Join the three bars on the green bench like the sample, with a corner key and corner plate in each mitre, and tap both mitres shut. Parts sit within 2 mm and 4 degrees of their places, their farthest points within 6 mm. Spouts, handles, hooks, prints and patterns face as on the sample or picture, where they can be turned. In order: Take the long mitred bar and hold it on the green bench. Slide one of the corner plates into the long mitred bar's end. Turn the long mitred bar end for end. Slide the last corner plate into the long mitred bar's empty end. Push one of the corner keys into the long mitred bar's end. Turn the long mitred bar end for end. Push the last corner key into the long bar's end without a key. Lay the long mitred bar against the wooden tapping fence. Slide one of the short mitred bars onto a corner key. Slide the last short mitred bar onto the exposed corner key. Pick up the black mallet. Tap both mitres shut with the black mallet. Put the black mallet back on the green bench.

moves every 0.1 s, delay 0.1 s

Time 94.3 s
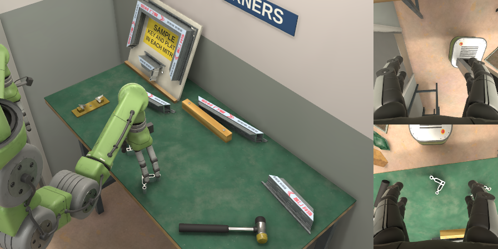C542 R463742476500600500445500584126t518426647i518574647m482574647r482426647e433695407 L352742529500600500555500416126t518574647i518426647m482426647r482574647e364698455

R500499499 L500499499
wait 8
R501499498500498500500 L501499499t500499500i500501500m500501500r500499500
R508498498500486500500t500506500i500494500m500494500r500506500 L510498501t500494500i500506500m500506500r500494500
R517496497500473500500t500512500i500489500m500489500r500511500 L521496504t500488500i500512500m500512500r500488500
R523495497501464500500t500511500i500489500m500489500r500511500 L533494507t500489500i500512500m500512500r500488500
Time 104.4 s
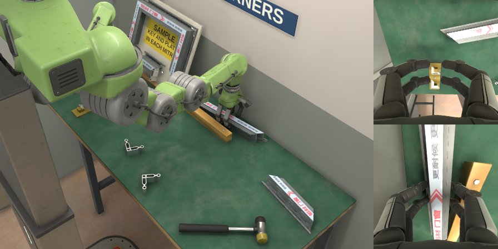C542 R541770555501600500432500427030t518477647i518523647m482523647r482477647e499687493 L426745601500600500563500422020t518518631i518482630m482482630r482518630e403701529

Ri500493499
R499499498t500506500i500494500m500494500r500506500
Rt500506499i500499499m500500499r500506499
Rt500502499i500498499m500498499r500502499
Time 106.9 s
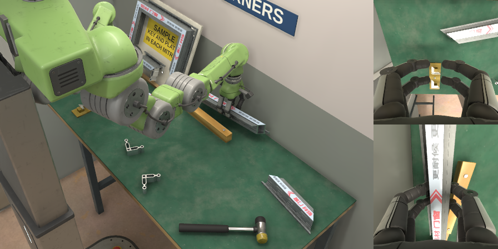C542 R541757554501600500431501428014t519486646i518516646m482516646r482485646e497687489 L426745601500600500563500422020t518518631i518482630m482482630r482518630e403701529

R505495458500506501500
R506499454500507500500
R505499456500506500500
R504500466499504500500e496505480
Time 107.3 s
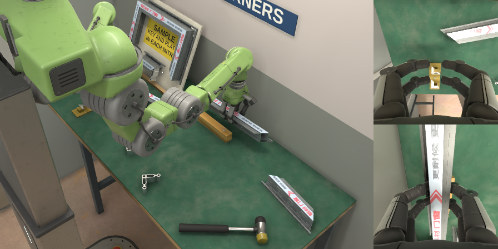C542 R543755539501600501426501433014t519486646i518516646m482516646r482485646e494692478 L426745601500600500563500422020t518518631i518482630m482482630r482518630e403701529

R503500477499503501500
R502499489
hold
R500499499
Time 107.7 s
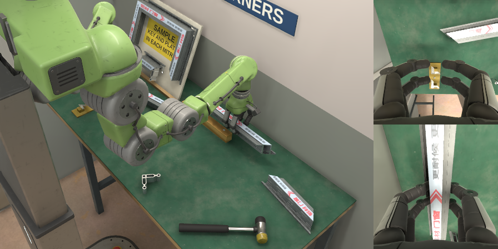C542 R545755529500600500423500437014t519486646i518516646m482516646r482485646e493694471 L426745600500600500563500422020t518518631i518482630m482482630r482518630e403700529

hold
hold
hold
B497499500
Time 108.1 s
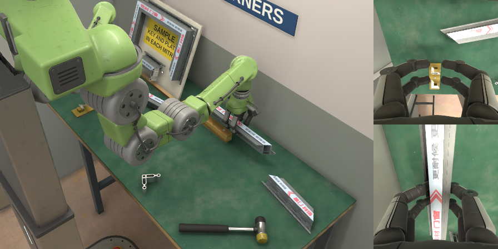C542 R545755529500600500423500436014t519486646i518516646m482516646r482485646e493694471 L426745601500600500563500422020t518518631i518482630m482482630r482518630e403700529

B486495500
B471489500
B458483500
R495494491501500499500 B451480500
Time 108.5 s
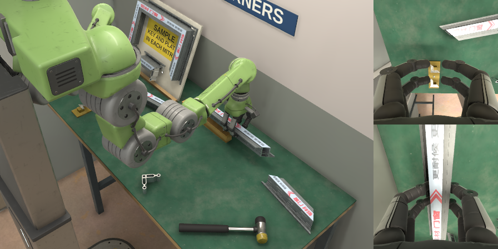C542 R543756525500600499423499436014t519486646i518516646m482516646r482485646e489694466 L424746597500600499563499422020t518518631i518482630m482482630r482518630e400700524

B448479500
B450481500
R502501503 B458484500
B471489500
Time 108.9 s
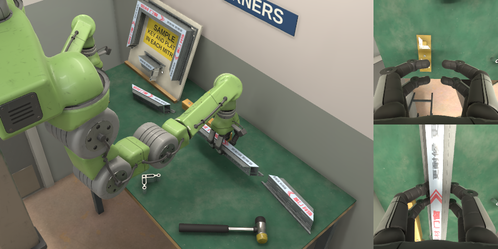C542 R529754501501600501423501437014t519486646i518516646m482516646r482485646e477694445 L411744573500600500563500422020t518518631i518482630m482482630r482518630e388700503

B486494500
hold
hold
hold
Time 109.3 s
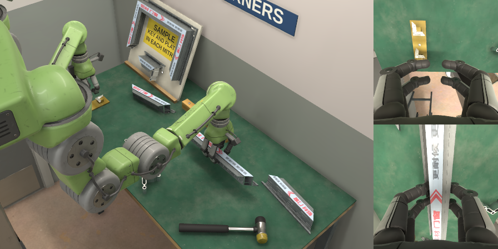C542 R526754495501600500423501436014t519486646i518516646m482516646r482485646e474694438 L407744567500600500563500422020t518518631i518482630m482482630r482518630e384700496

hold
hold
hold
hold
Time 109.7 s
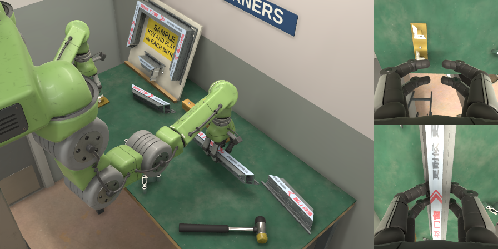C542 R526755496501600500423501436014t519486646i518516646m482516646r482485646e474694438 L408745568500600500563500422020t518518631i518482630m482482630r482518630e384700496

hold
hold
L500505508
L499511515
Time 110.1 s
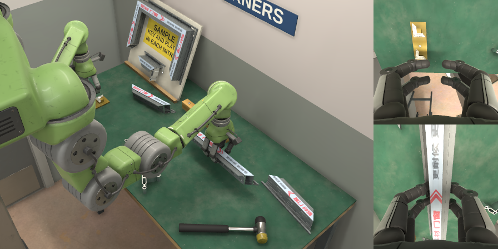C542 R526755496500600500423500436014t519486646i518516646m482516646r482485646e474694438 L408745567500600500563500422020t518518631i518482630m482482630r482518630e384700496

Ri500462477 L499517523e505509521
L499521529
L500522531501499500500
L501519530
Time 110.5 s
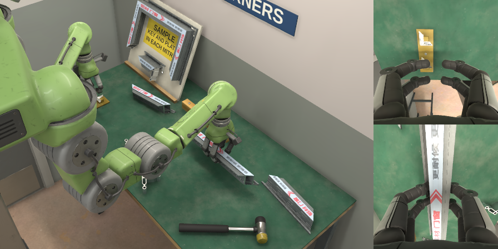C542 R526755495501600500423501436014t519486646i518516646m482516646r482485646e474696438 L408752577500600499563499422020t518518631i518482630m482482630r482518630e386703505

L501516523
L500510515
L499504506
hold
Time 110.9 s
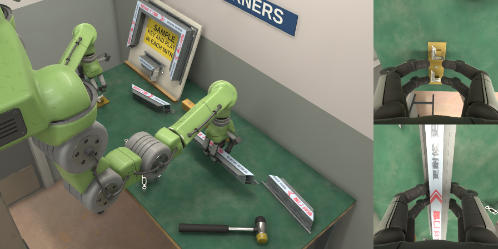C542 R526755496501600500423500436014t519486646i518516646m482516646r482485646e474695438 L408759588500600499564500423020t518518631i518482630m482482630r482518630e388704514

hold
hold
R499508499 L500508499
R499518499 L499517500
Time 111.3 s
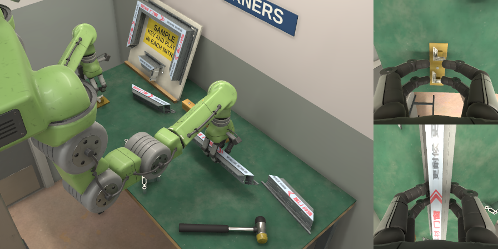C542 R526755496501600500423500436014t519486646i518516646m482516646r482485646e474695438 L408760588500600500564500423020t518518631i518482630m482482630r482518630e388704514

R499524499 L499520499
R500524500 L499517499
R500522499 L499515499
R499517498 L499512499
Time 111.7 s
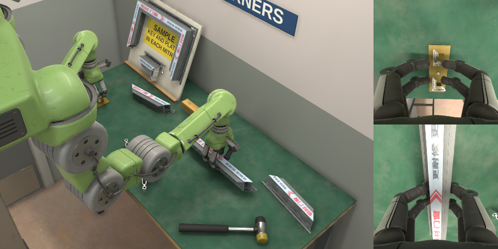C542 R526766496500600500423500436014t519486646i518516646m482516646r482485646e474699439 L408768589500600500564500423020t518518631i518482630m482482630r482518630e388707514

R499511498 L500508498
R499507499 L500504498
R500503499500500500500 L500503499
L500502499
